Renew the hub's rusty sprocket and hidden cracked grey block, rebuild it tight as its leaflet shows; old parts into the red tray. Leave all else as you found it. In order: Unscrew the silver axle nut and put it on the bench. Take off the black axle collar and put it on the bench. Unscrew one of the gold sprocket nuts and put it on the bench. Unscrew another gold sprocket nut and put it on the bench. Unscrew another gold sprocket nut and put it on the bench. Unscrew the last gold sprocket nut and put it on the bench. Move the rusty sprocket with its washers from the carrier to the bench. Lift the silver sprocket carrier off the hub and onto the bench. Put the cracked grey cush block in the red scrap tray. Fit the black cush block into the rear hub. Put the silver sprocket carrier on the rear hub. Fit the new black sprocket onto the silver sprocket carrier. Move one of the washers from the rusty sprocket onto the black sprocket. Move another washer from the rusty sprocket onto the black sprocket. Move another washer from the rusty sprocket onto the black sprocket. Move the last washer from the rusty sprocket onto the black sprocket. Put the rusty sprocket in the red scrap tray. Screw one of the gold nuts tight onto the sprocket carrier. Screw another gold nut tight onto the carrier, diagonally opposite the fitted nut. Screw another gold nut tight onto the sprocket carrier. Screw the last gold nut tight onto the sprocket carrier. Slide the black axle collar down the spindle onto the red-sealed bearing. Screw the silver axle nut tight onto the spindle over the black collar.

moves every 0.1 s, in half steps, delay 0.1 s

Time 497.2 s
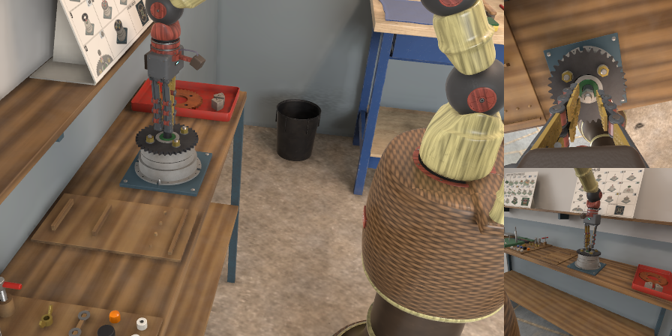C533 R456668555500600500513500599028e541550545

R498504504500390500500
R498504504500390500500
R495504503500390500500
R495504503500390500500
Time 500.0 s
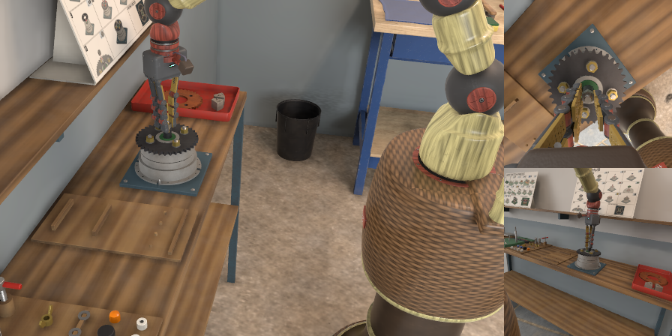C533 R455669555500600500586500551018e541550545

R496504500498612501500
R496504500498612501500
R496504500499610498500
R496504500499602498500
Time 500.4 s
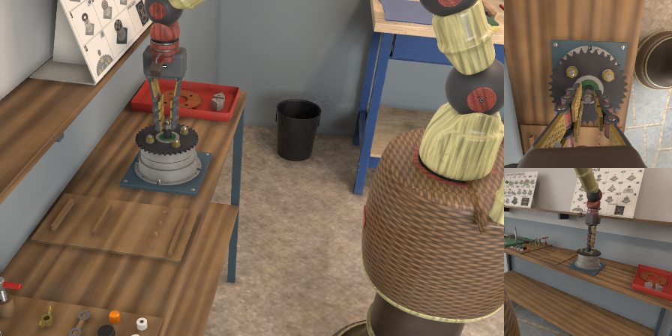C533 R455669555500600500596500471018e541550545

R496504500500564500500
R496504500500524500500
hold
hold
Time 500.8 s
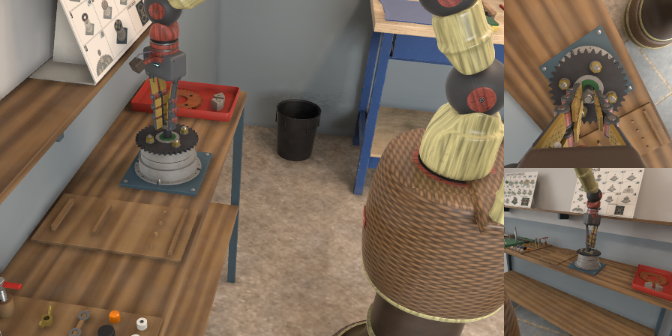C533 R455669555500600500577500436018e541550545

R496504500498498501510
R496504500498498501509
hold
R496504500499492498500
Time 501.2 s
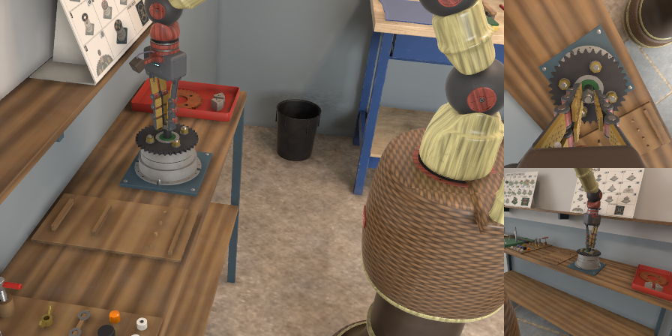C533 R455669555500600500577500436018e541550545

R496504500499454498500
R497504502500412500500
R499504503500392500500
R499504503500388500500
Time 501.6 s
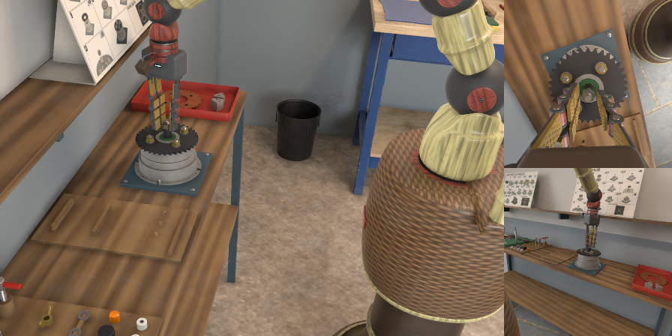C533 R455669555500600500597500475028e541550545

R498504504500388500500
R498504504499388498500
R498504504499390498500
R496504505500390500500
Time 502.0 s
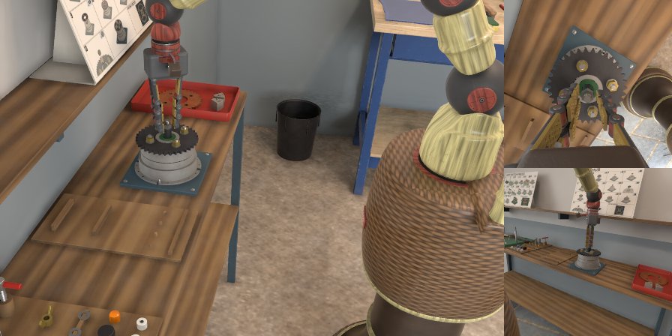C533 R456669555500600500583500556028e541550545

R496504505500388500500
R498504504500388500500
R498504504500390500500
R496504505500390500500
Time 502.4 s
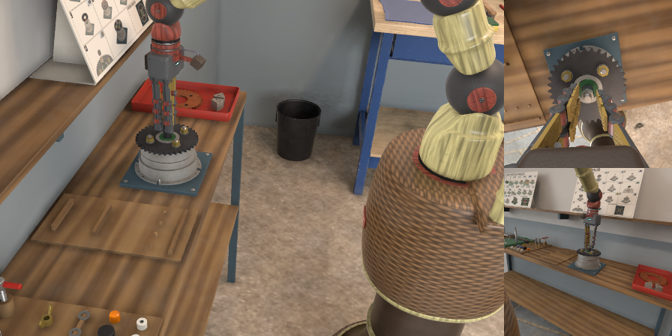C533 R456669555500600500514501599028e542550545

R495504503502390499500
R495504503502390499500
R495504503500388500500
R494504506499388498500
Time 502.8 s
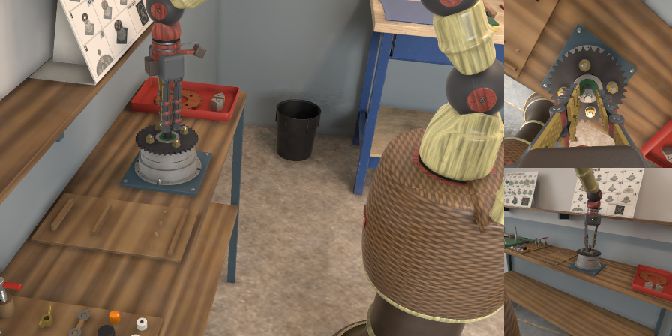C533 R456669556500600500436500577028e541550545

R494504506500390500500
R493504504500390500500
R496504500500390500500
R494502501500396500482
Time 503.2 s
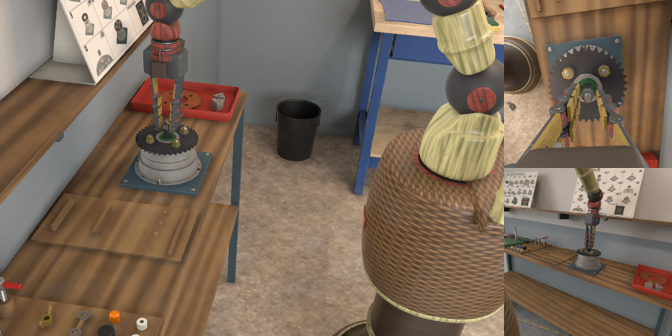C533 R455669556500600499400500493028e541550546

R495504503500434500500
hold
hold
R497504502500508500500
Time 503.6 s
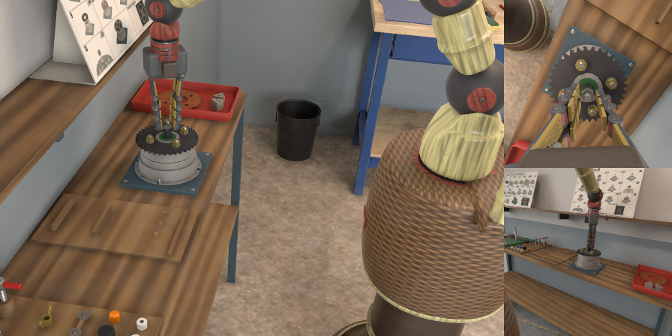C533 R455669556500600499406499465020e541550546

R497504502500548500500
R497504502499588498500
R498504501499608498500
R498504501500612500500
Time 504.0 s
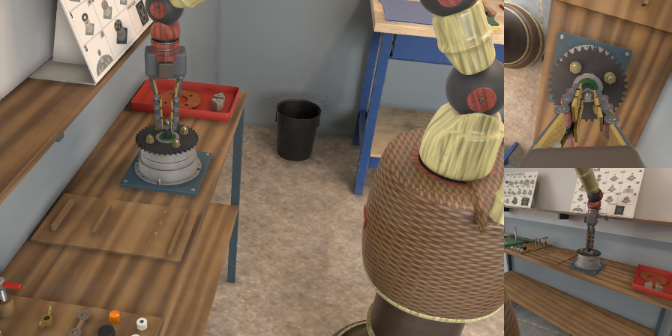C533 R455669556500600499400500509018e541550546

R498504501499610498500
R496504500499602498500
R496504500500564500500
R496502500500524500500
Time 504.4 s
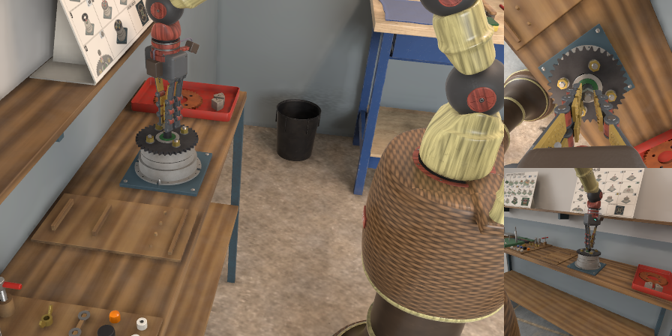C533 R456669556500600500434500575018e541550545

hold
hold
R495502503500520500500
R496502500500542500500
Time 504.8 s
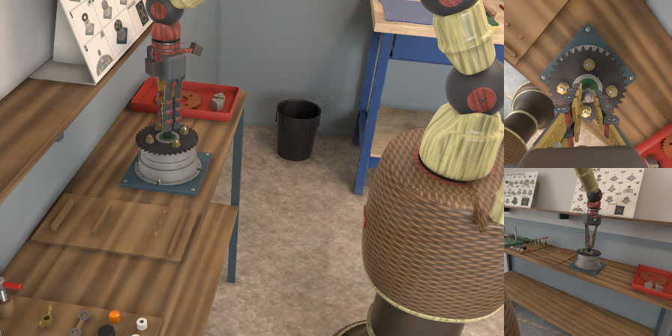C533 R456669556500600500443500582018e541550545

R496502500500552500500
R496502500498552501500
R494502501498550501500
R494502501499550498500
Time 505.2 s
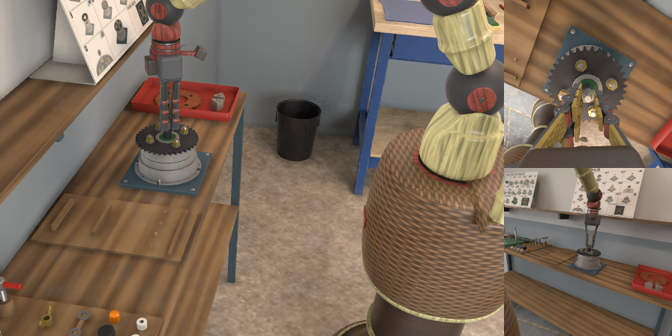C533 R456669556500600500474500596018e541550545

R494502501499552498500
R494502501500552500500
R494502501500552500500
R494502501498550501500
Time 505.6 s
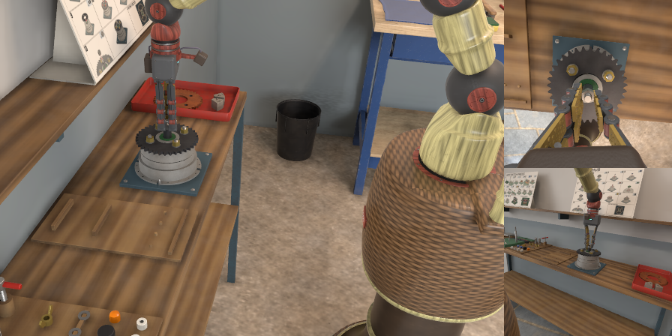C533 R456669555501600500517500599018e541550545

R499502505500482500500
hold
hold
hold
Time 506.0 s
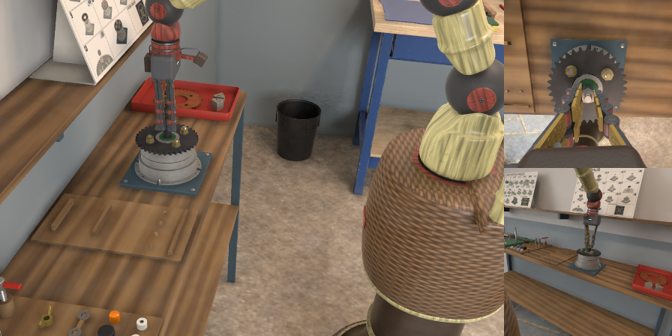C533 R456669555500600500509500600018e541550545

hold
R499502503500516500500
R499502503500530500500
R499502503499522498500
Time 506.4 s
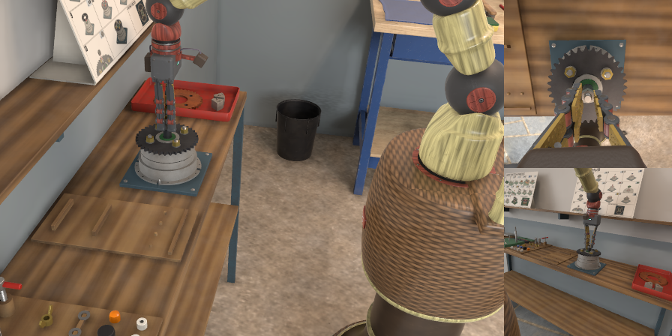C533 R456669555500600500519500598018e542549545

hold
hold
R498502504502504499511
hold
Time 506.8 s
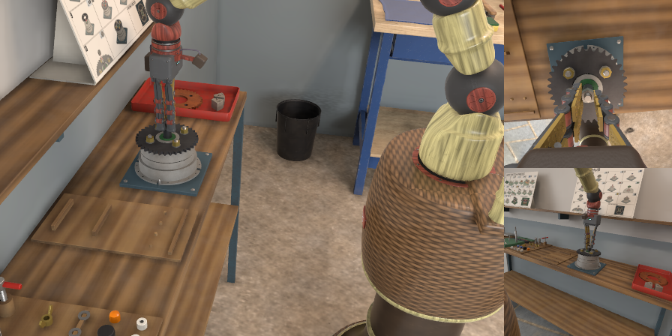C533 R456669555500600500522500598018e542550545

hold
hold
R497506502499502498500
hold
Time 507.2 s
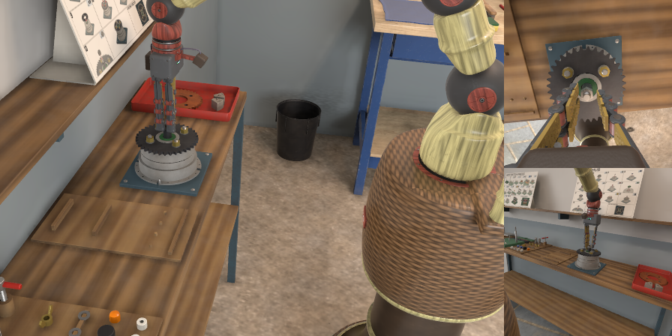C533 R456669555500600500523500597029e541550545

hold
hold
hold
R497496502
R497488502500500500540
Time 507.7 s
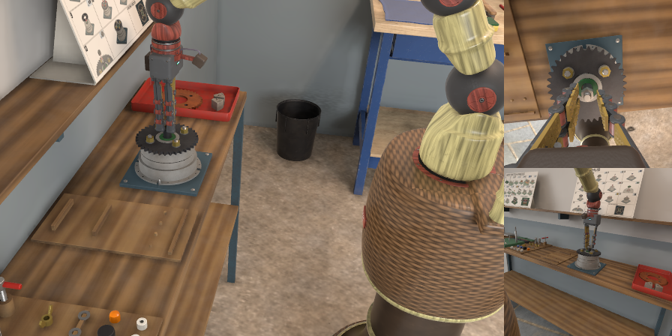C533 R456669555500600500523500597029e542549545

R497476502500500500540
R499466503499500498540
R510456501499498498540
R527450498500496500540
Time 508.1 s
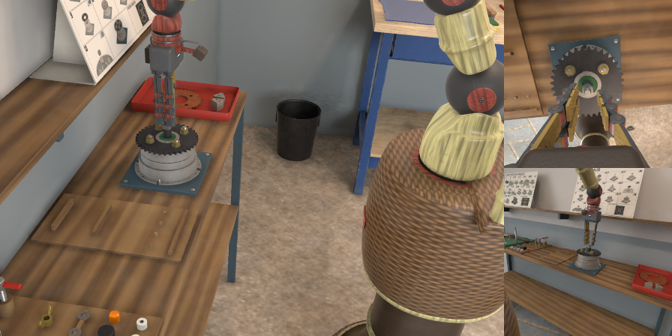C533 R457662555500600500523500597035e545545545

R552442494500496500540
R570438493499494498540
R575438492499494498534
R570446493501494497500
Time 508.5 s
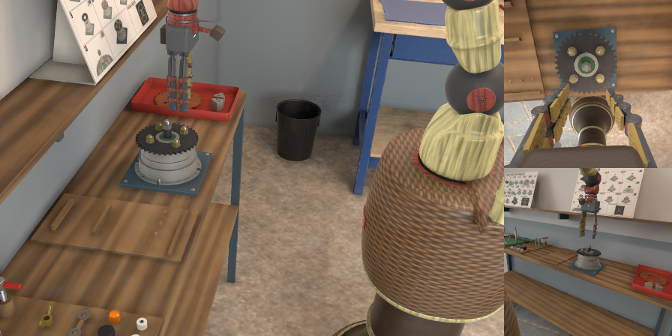C533 R470648553499600500519500598069e560533542

R551464495500494496500
R528482497
R507496500
hold
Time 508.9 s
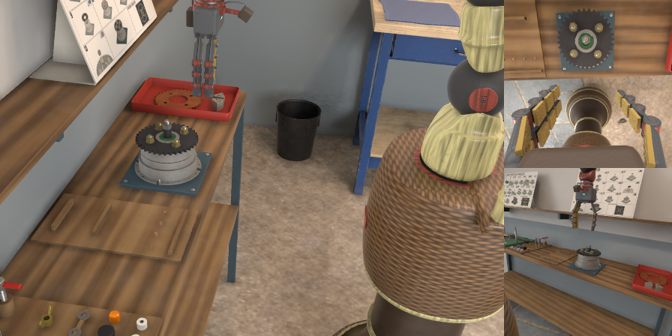C533 R480640551500600500516500599090e568529540

R497504502
R497502502500500500500
R497502502
hold
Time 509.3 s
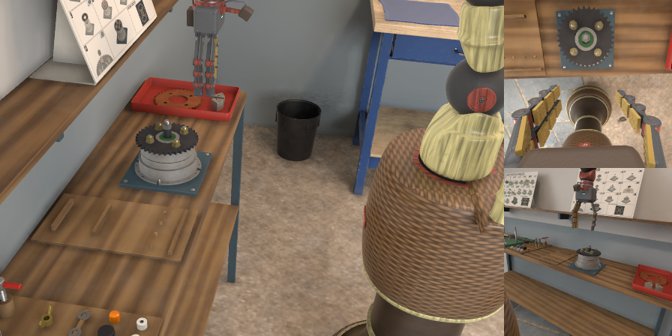C533 R480640551500600500516500599090e569528540

hold
hold
hold
hold
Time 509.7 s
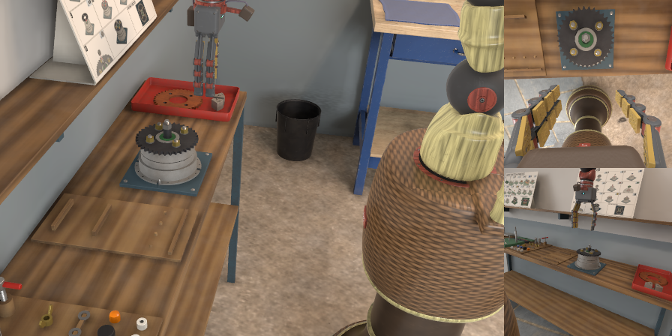C533 R480640551500600500516500599090e568528540

hold
hold
hold
hold
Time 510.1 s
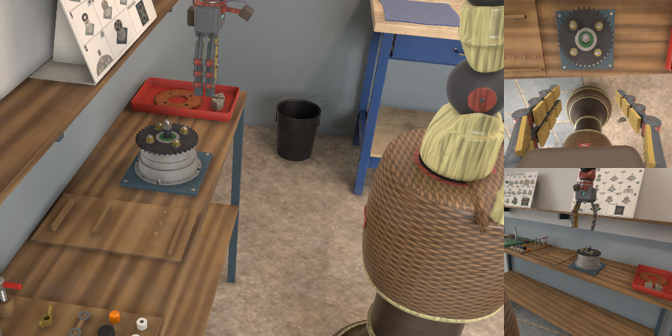C533 R480640551500600500516500599090e569528540

hold
hold
hold
hold
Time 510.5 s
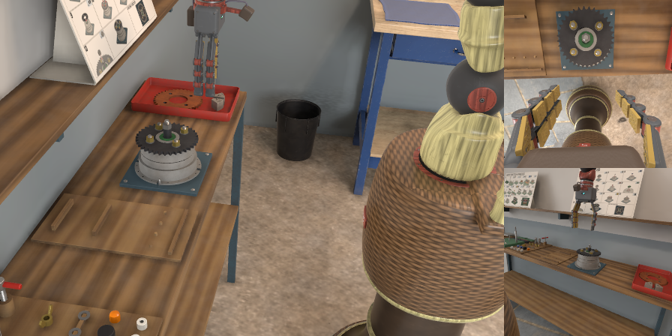C533 R480640551500600500516500599090e569528540

done
